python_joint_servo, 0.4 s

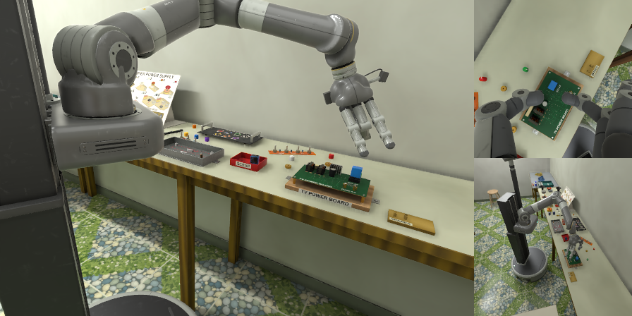R joints -37 66 -82 103 66 66 40, 684 -202 982, 38 -21 -90, -60 -80 -6, 31, tips 0 -28 158, 30 123 159, 0 26 160, -30 123 158. Torso joints 766. Camera -12 -619 1171, 52 78 -36, 84 -54 5
arm.servo_j([-0.642, 1.153, -1.430, 1.805, 1.158, 1.159, 0.706])
arm.gripper.move(0.031)
arm.move_thumb(0.000, -0.028, 0.158)
arm.move_index(0.030, 0.123, 0.159)
arm.move_middle(0.000, 0.026, 0.160)
arm.move_ring(-0.030, 0.123, 0.158)
torso.move(0.766)

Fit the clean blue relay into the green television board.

arm.servo_j([-0.725, 1.144, -1.432, 1.936, 1.368, 1.001, 0.501])
arm.move_index(0.030, 0.126, 0.157)
arm.move_middle(0.000, 0.026, 0.161)
arm.move_ring(-0.030, 0.124, 0.158)
